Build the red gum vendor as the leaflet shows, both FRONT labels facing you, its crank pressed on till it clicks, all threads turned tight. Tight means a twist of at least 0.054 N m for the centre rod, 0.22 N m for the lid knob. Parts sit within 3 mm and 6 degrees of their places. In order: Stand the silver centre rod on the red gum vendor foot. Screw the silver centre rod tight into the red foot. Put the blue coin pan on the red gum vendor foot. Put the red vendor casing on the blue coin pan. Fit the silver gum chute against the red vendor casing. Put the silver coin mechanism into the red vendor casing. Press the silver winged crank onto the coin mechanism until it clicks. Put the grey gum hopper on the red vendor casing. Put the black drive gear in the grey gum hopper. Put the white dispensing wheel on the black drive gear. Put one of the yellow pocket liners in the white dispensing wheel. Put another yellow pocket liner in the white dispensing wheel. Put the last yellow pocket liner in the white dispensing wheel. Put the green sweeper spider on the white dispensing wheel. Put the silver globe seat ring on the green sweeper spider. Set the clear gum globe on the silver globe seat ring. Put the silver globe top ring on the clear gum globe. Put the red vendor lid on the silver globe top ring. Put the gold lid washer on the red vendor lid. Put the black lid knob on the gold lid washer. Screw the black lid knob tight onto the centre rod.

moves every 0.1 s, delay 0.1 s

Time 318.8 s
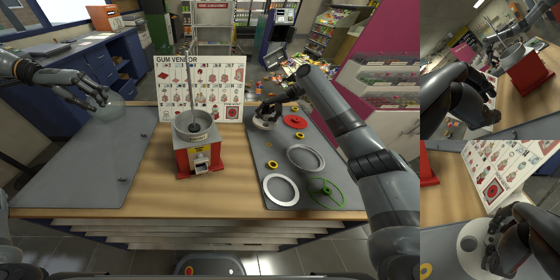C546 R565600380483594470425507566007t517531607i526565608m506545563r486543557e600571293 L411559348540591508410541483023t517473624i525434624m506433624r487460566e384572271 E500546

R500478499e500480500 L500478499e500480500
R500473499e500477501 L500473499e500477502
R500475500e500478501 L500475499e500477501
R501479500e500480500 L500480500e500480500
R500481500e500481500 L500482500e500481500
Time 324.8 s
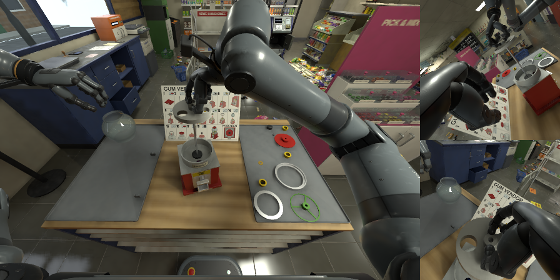C546 R488556336469594485470505595007t518531607i526564608m506545563r486543557e587559305 L411559348540591508410541483023t517473624i525434624m506433624r487460566e384572271 E500546

R500506499
R500503500
hold
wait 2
R501502500e502500500 L500503500e500503500
R501508500e502505500 L500508500e500508500
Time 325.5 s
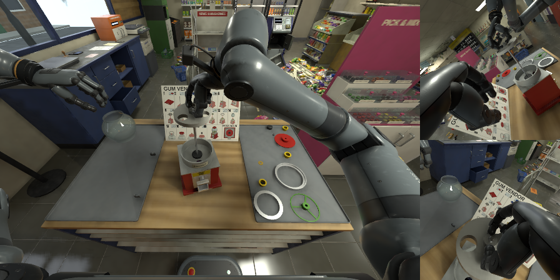C546 R488558336469594485469505595007t518531607i526564608m506545563r486543557e588561304 L411559348540591508410541483023t517473624i525434624m506433624r487460566e384572271 E500546

R500513499e500513500 L500513500e500514500
R500518500e499518500 L500518500e500519500
R500523500e500522500 L500524500e500523499
R500527500e501525499 L500528500e500525498
R500525500e501523499 L501525500e500524499
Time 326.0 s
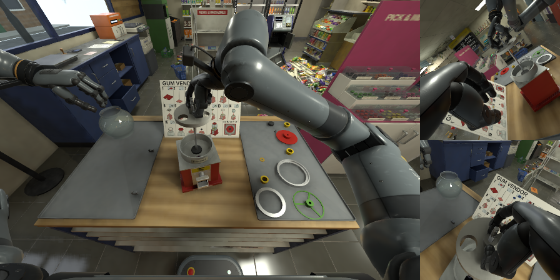C546 R488559336469594485469505595007t518531607i526564608m506545563r486543557e588560304 L411559348540591508410541482023t517473624i525434624m506433624r487460566e384573271 E500546

R500521500i499491495e500521500 L501521499e500522500
R500521499e500522500 L500521499e500522500
R500521499e500522500 L500521499e500521500
R500519500e499520500 L500519500e500520501
R500520500e500521500 L500521500e500521500
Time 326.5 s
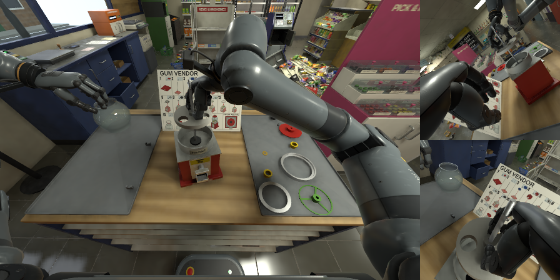C546 R488560336469594485469505595007t518531607i526564608m506545563r486543557e588561303 L411560348540591508410541483023t517473624i525434624m506433624r487460566e384573270 E500546

R500521500e500521500 L500521500e500521500
R500520500e500520500 L500520500e500521500
R501520500e500520500 L500520500e500521500
R501520499e500521500 L500521499e500521500
R500520499e500521500 L500520500e500520500
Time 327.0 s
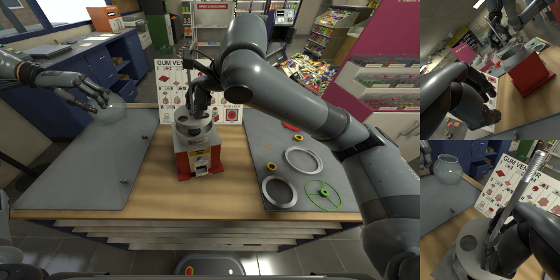C546 R488560336469594485469505595007t518531607i526564608m506545563r486543557e589561303 L411560348540591508410541482023t517473624i525434624m506433624r487460566e384573270 E500546

R500520500e500520500 L500520500e500520500
R500520500e499520500 L500520500e500520500
R500516500e499518501 L501516499e500518501
R500510500e498513502 L501510499e500514502
R500504500 L500504500
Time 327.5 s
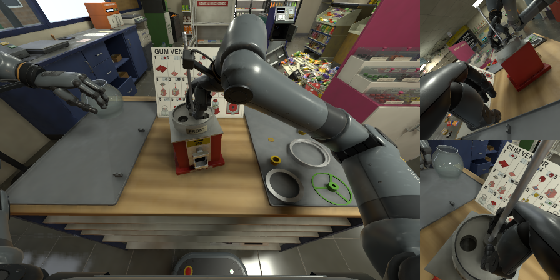C546 R488560336469594485469505595007t518531607i526564608m506545563r486543557e588561304 L411560348540591508410541483023t517473624i525434624m506433624r487460566e384573270 E500546

hold
hold
hold
hold
Rt502506498i499492495
Rt501503499i500497498
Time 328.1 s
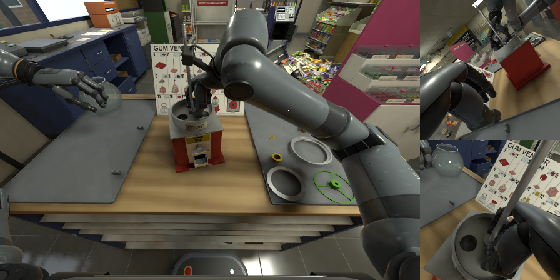C546 R488558336469594485469505595007t518531607i526564608m506545563r486543557e588560304 L411559348540591508410541483023t517473624i525434624m506433624r487460566e384572271 E500546

R501500499t500499500i500501500
Rt500499500
R500500500t500498500i500502500
Rt500498500i500502500
Rt500495500i500504500m500500501
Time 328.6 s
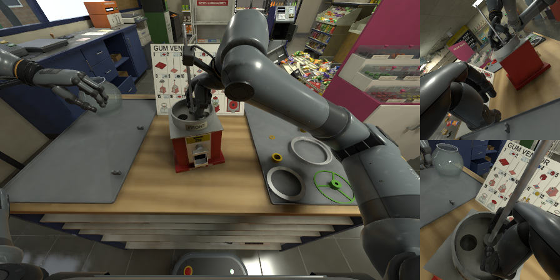C546 R488559336469594485469505595010t517529608i526566608m506545563r486543557e588560304 L411559348540591508410541483023t517473624i525434624m506433624r487460566e384572271 E500546

Rt500492501i501505500m500499505r500499504
Rm500500506r500497506
Rt500496500m500500506r500497507
Rm500500506r500499505
R500498500m500499505r500500504
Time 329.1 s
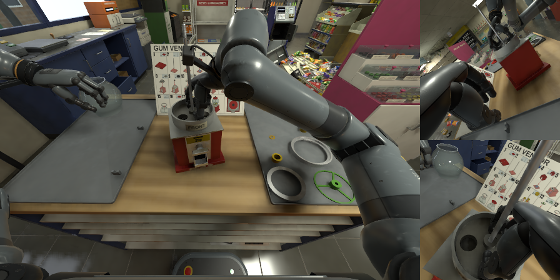C546 R488558336469594485469505595020t517521608i526571608m506545569r487540562e588560304 L411559348540591508410541483023t517473624i525434624m506433624r487460566e384573271 E500546

R500495500i500501501m500499504
R500490499r500500502
R501484499
R505480502
R510479504
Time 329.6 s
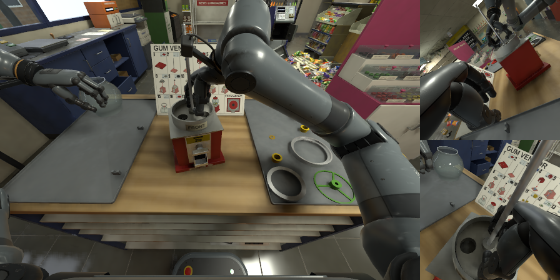C546 R489554336469594485469505595021t517521608i526572609m506544575r487540566e587558305 L411559348540591508410541483023t517473624i525434624m506433624r487460566e384573271 E500546

R520480508
R528483511
R531487512
R529491511
R522494509
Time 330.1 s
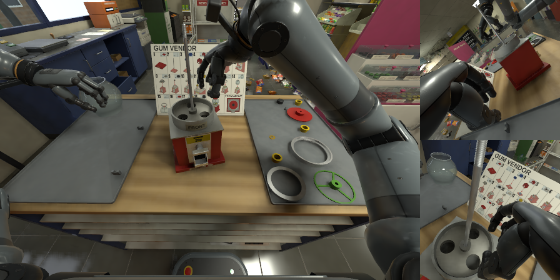C546 R500544341469594485469505595021t517521608i526572609m506544575r487540567e592554302 L411559348540591508410541483023t517473624i525434624m506433624r487460566e384573271 E500546

R514496506
R507498503
hold
hold
hold
